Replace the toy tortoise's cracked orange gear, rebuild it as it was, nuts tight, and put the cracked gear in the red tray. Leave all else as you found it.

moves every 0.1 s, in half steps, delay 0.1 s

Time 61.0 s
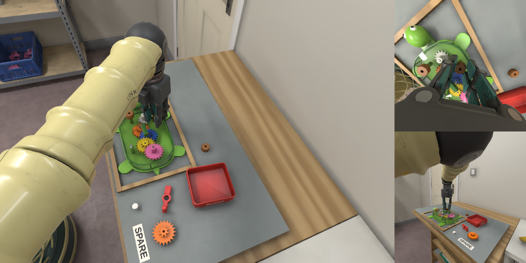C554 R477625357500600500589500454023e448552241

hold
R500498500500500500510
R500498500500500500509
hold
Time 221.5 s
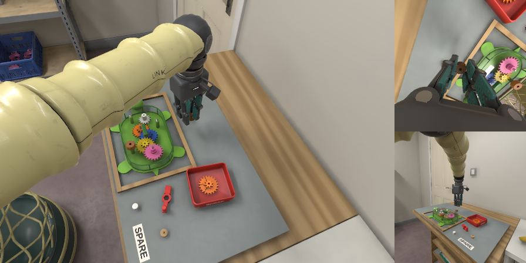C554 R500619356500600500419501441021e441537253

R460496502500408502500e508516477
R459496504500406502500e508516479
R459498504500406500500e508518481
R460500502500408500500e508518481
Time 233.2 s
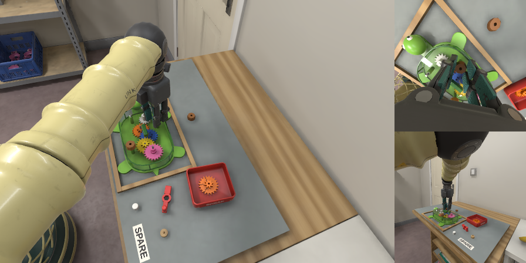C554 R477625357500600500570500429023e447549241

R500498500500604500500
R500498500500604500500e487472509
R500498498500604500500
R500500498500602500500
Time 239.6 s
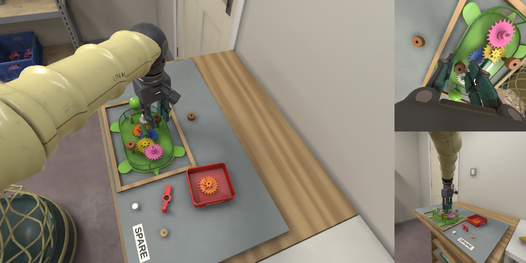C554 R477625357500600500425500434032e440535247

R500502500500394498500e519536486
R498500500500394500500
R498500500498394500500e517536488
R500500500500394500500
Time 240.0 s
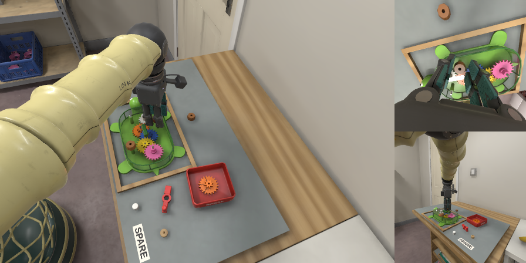C554 R477625357500600500496500400032e444542243

R500500500500394500500
R498500500500392498500e513530493
R498498502500418500500
R500500500500462500500
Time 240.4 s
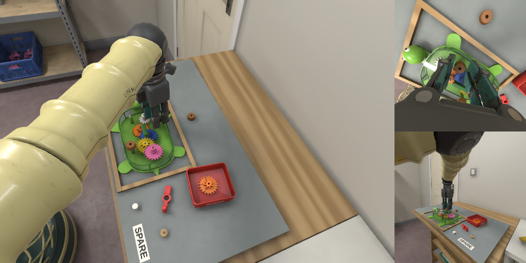C554 R477625357500600500570500428032e447549241

R500500500500490500500
hold
hold
R500500502
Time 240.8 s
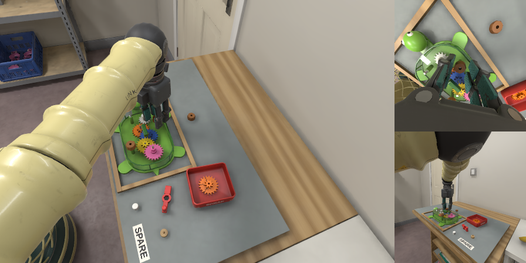C554 R477625357500600500581500441032e447551241

R500498502500500500468
hold
hold
hold
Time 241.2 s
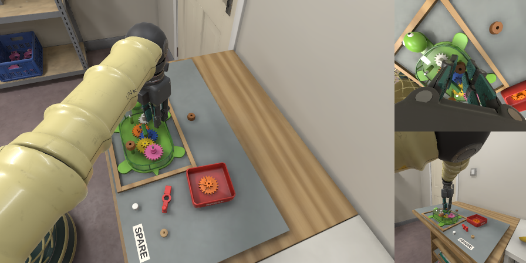C554 R477625357500600500581500441022e447551241

R500500500500508500500
R500500500500546500500e496490502
R500500500500586500500
R500500500500602500500e489474507
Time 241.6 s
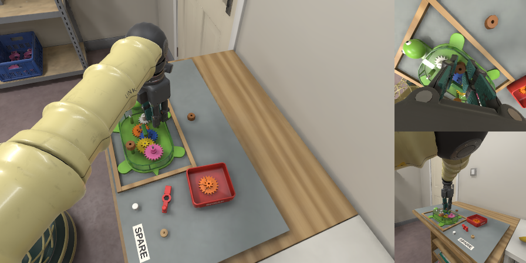C554 R477625357500600500565500424022e447550241

R500500500500606500500
R500500500500606500500e485470511
R500500500500606500500
R500500500500608500500e483468510
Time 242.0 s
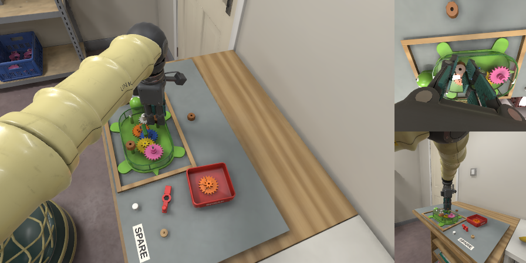C554 R477625357500600500491500400022e444543243

R498500500500608500500
R498500500500606500500
R498500500500606500500e481464514
R500500500500606500500
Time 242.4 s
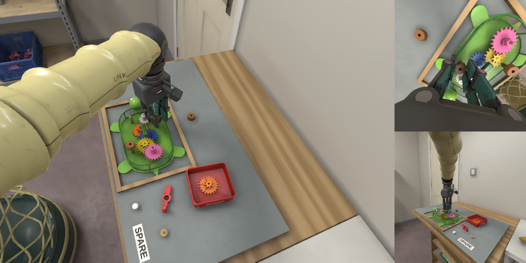C554 R477625357500600500421500438022e440535247

R500500500500606500500
R498500500500608500500e474462522
R498500500500608502500
R500500498500606502500
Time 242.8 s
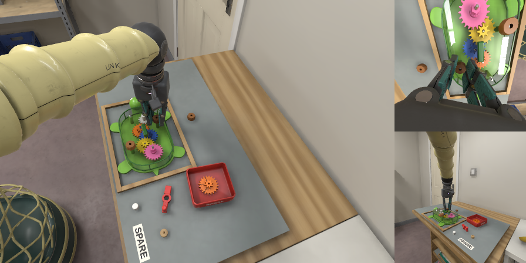C554 R477625357500600500401500515022e435527251

R498500500500606500500e469458531
R498500500500606500500
R500500498500606500500
R500500500500606500500e460460542
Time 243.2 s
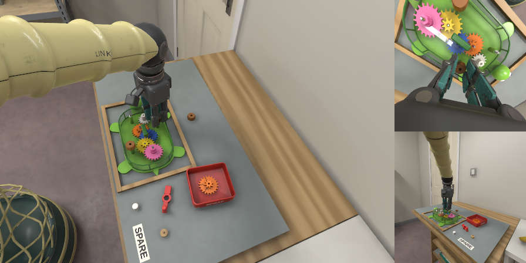C554 R477625357500600500442500582022e428518258

R500500500500606500500
R500500500500606500500e457462548
R500500500500606500500
R498500500500606500500
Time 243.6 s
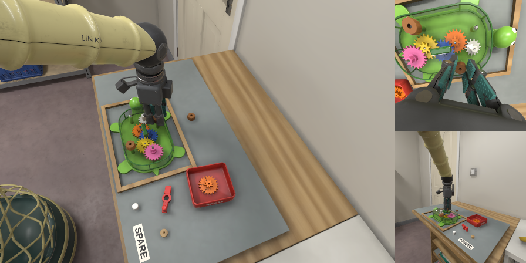C554 R477625357500600500519500598022e419510268

R498500500500608500500e452470560
R498500500500608500500
R500500500500606500500
R500500500500606500500e449484567
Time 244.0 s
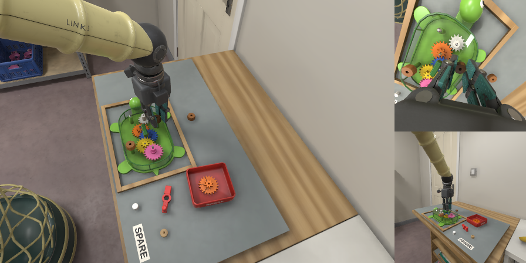C554 R477625357500600501585500553022e409503281

R500500500500606502500
R498500498500606502500
R498500500498598500500e453496568
R498500500498562500500
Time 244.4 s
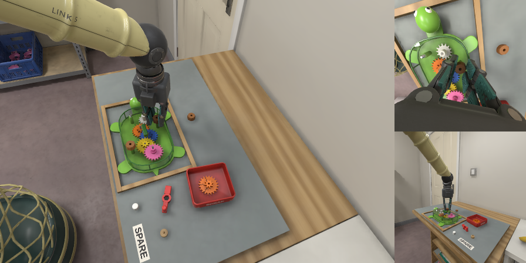C554 R477625357500600501597500478022e397500295

R498500500498524500500
hold
hold
R498500498500546500500
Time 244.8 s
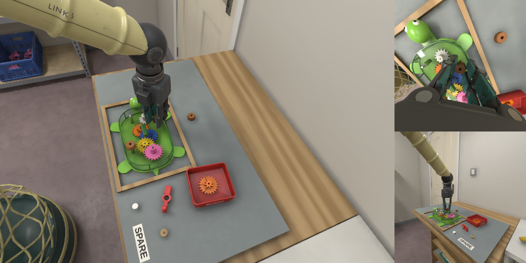C554 R477625357500600500592500460022e394500301

R498500498500584500500
R498500500500564500500
R498500500498526500500
hold
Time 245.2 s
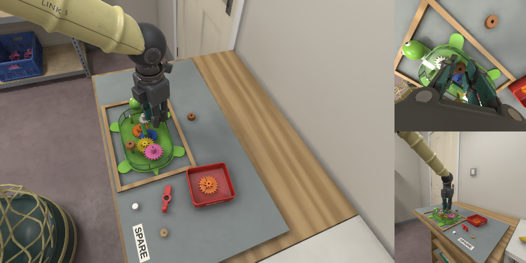C554 R477625357500600501569500428023e389500308

hold
R498500500500500500510
hold
hold
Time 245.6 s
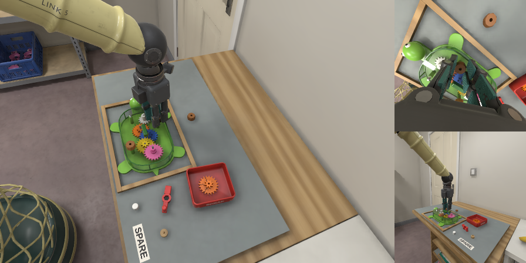C554 R477625357500600500568500427030e388500309

R500500500
R500498500
R500486500
R500474500500494500500e497492486
R504472502500468500500e513490469
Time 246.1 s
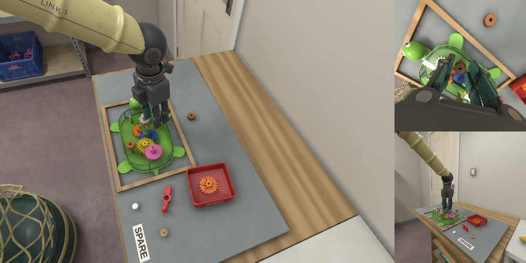C554 R477624357500600500568500427033e388500309

R512476505500438500500e531494455
R523484510500418500500e547504446
R529492515500408500500e560516445
R531498517500404500500e565522448
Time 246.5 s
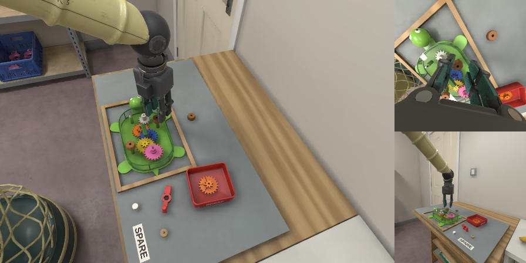C554 R479619358500600500592500460033e393499300

R531500515500404500503e565526452
R533500515500404500500e563530454
R533500515500404500500e561534456
R533500515500404498500e558538459
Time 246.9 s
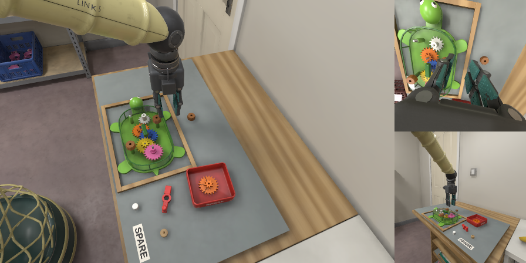C554 R486619362500600500595501532036e407505290

R531500515500404498500e556540463
R531502517500404500500e555544469
R531506517500404500500e553546475
R531512515500404500500e550548477
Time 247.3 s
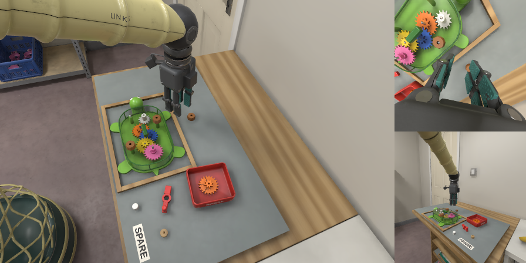C554 R493619365500600500549500587036e420514282

R529514513500404500500e548550481
R525520512500404498500e544550482
R521526512500404498503
R515528510500404500500
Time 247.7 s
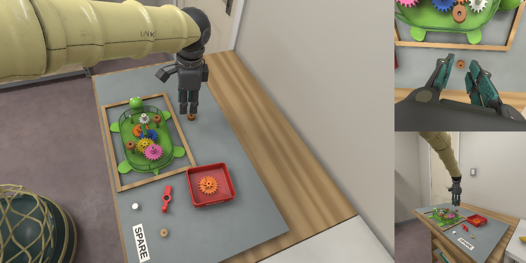C554 R500622368500600500478500598036e430525277

R510530505500408500500
R506528503500422500500e528538481
R502522502500438500500
R502512500500466500500
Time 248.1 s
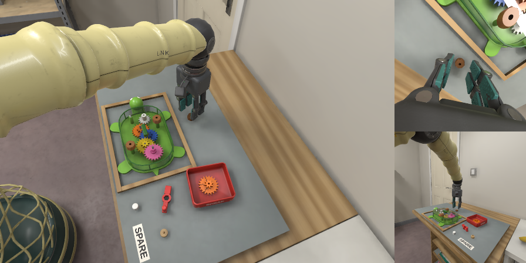C554 R502628369500600500422500562039e437534274

R500502502
hold
R498500500500500498500
hold
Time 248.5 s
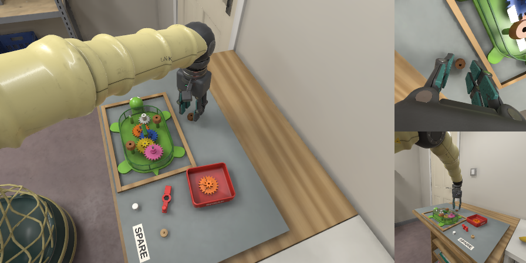C554 R502630370500600500413500550039e439536274

hold
hold
R500516500
R500532498
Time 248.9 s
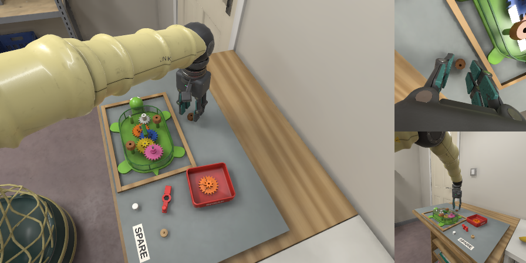C554 R502630369500600500413501549039e439536274

R500530498
R498514500
R498504500
hold
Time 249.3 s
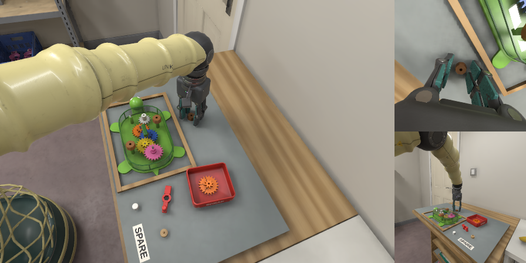C554 R503635369500600500413500550039e440538274

R500500500502500500461
hold
R498498500500500500500
hold
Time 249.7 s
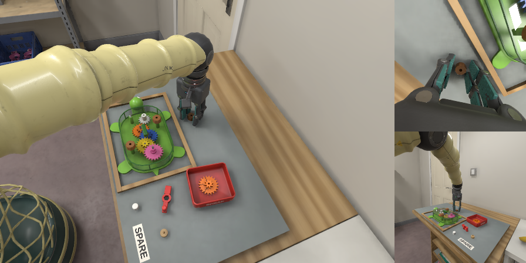C554 R502636369500600500413500550025e440538274

hold
R500500500
hold
hold
R500480500
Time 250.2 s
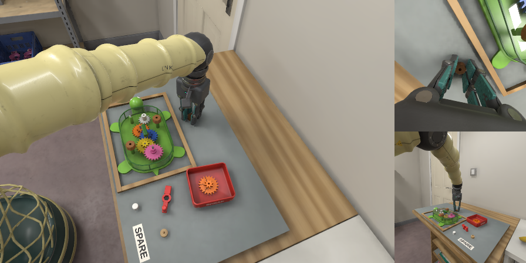C554 R502636369500600500413500550022e440538274

R498462500500494500500
R496454500500470500500e500496484
R492456499500442500500e506504476
R484458496498422500500e505500470
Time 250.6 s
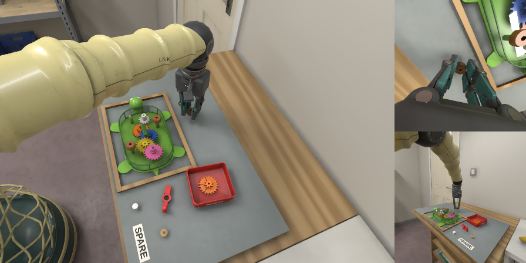C554 R502629369500600500409500541022e439536272

R472458495498412500500e503498466
R460464494500408500500e504498460
R455474492500406500500e504500458
R451484489500406500500e506504458
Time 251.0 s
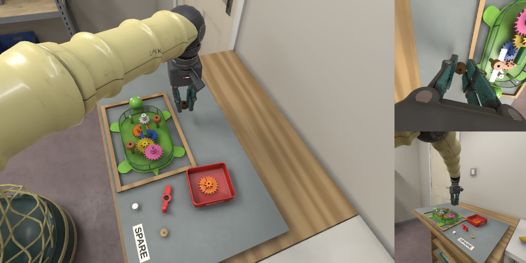C554 R495620368500600500405500469022e440536265

R447488491498406502500e506508460
R445492491498406502500e508510463
R447498491500406500500e508512463
R447500489500408500500e507514465
